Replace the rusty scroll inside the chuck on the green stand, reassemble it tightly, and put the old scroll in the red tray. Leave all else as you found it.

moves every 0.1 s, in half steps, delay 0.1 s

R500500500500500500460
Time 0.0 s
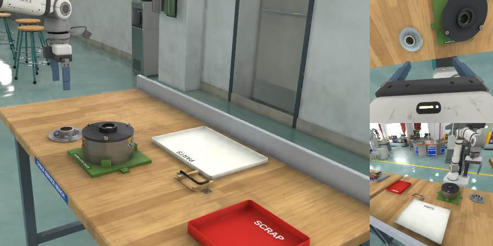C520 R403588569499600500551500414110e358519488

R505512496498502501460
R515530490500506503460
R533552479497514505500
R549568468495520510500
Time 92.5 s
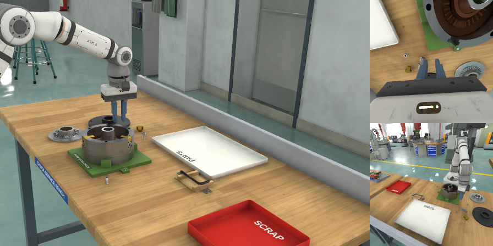C520 R444622587497600506415501447019e389535520

R470458417496404498500
R474478416496404498500
R472494416497404497500
R472500416497404497500
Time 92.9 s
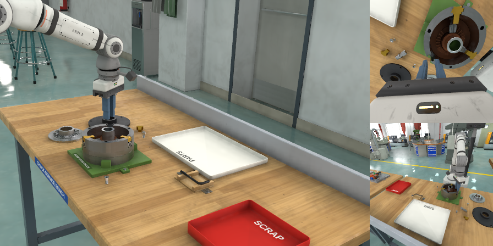C520 R439615570497600502468501405019e380527507

R473502417497404497500
R473502417497404497500
R475512429500416497500
R481526448500438500500
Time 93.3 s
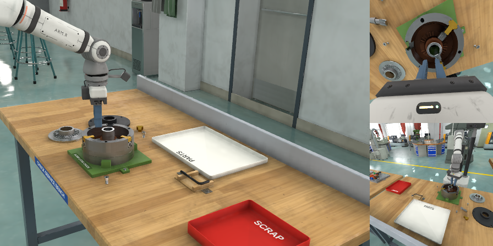C520 R433615553499600500536500407019e371522496

R491536471500462500500
R496536490
R499524498499496498481
hold
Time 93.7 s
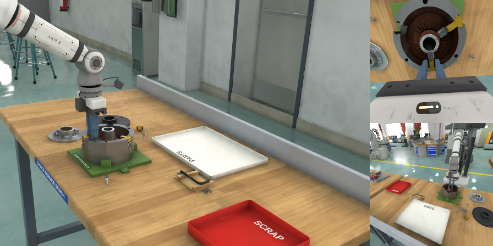C520 R431622547499600501556501417019e369520492

hold
hold
R500500500
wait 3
R500484500
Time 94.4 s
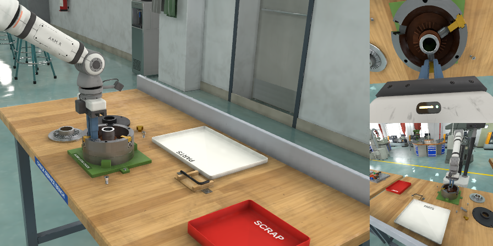C520 R431623547500600500556500417011e369521493

R502466499
R503448492
R510446475500500503500
R527462442497500505500
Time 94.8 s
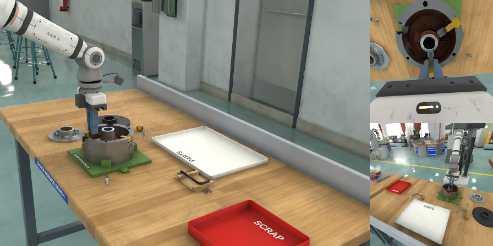C520 R431617547500600500556500417011e367520491

R543488412494500508500
R549510398494500508500
R549522396492500507500
R546540401492500507500
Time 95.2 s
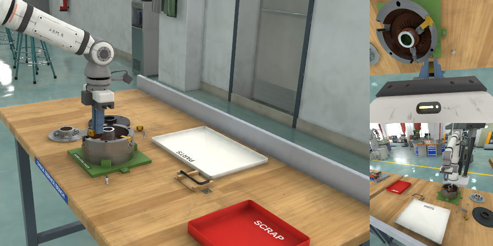C520 R439613531495600498556501417011e368520487

R545556405492500507500
R543566409494500505500
R541570413494500505500
R535570424494500505500
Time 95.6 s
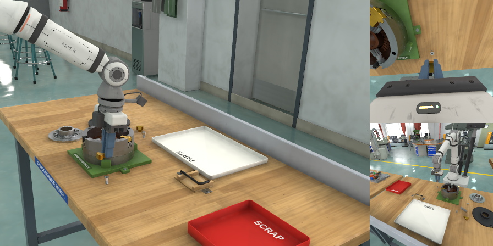C520 R449623512490599494556500417011e377522486

R530568440495498504500
R517558464
R507550486
R500536497
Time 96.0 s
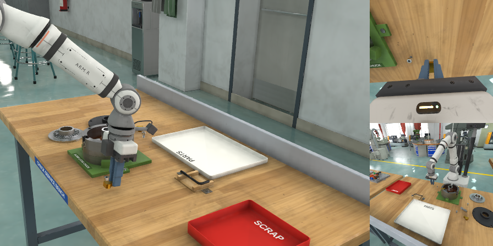C520 R455637499487599491557500418011e388525486

R500522500
R500510500
R500504500
hold
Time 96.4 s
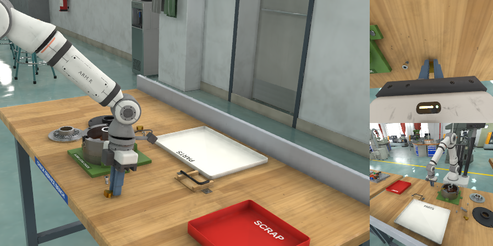C520 R455642499487599491557500418011e391527487

hold
R500504500498500501510
R500504500500500500508
hold
hold
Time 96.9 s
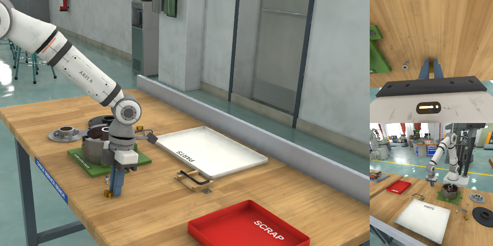C520 R455642499487599491557500418013e391527487

hold
hold
R500490500
R498470501
R495450515500500500508
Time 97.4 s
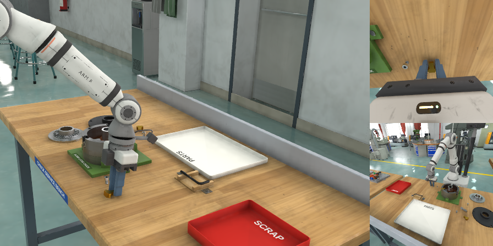C520 R455641499487599491557500418019e391526486

R485434537502502499500
R475430562503502495500
R465434581505500493500
R461438592505500493500
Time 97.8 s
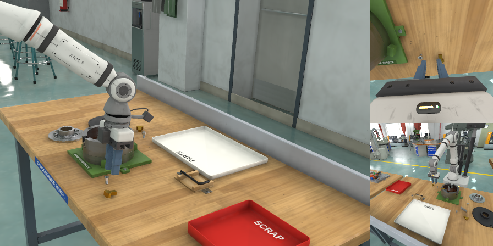C520 R451628508490599492556499417027e382523487

R463442594506500495500
R461446595506500495500
R459456599506500495500
R458466603508500493500
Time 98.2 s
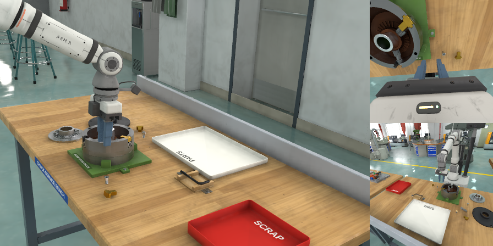C520 R443616528494600496556500417027e372521488

R456476605506500492500
R463500588506500495500
R476532558505500496500
R491556526
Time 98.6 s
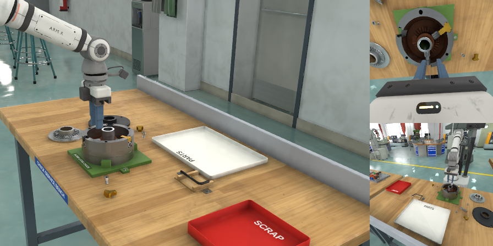C520 R434614547499600499556500417027e369520491

R497564508
R500556503
R500544500
R500526500
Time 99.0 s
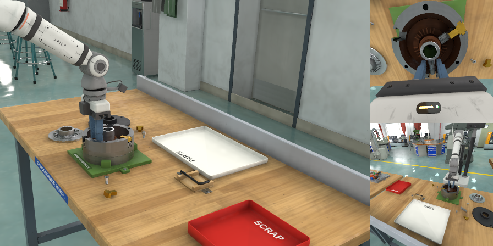C520 R434626549500600500556500417027e372522495

R500512500
hold
hold
R500498500500500500473
hold
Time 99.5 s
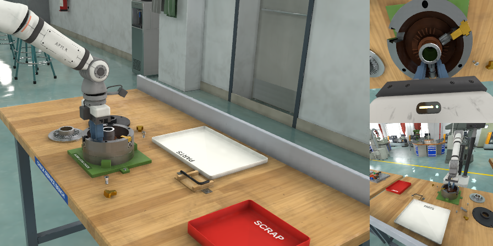C520 R434628549500600500556500417027e373522496

hold
hold
hold
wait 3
R500482500
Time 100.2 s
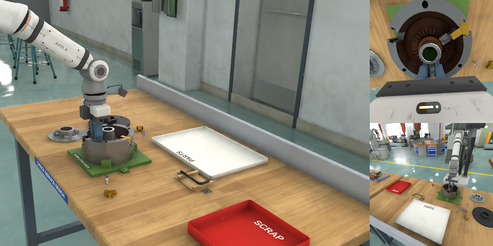C520 R434628549500600500556500417017e373522496

R500464500
R499452498
R500448497
R509438489
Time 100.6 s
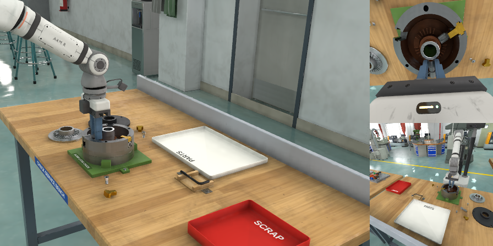C520 R434622549500600500556500417017e371521494

R523434475498500501500
R550460445497500503500
R575494419497500505500
R587520405497500505500
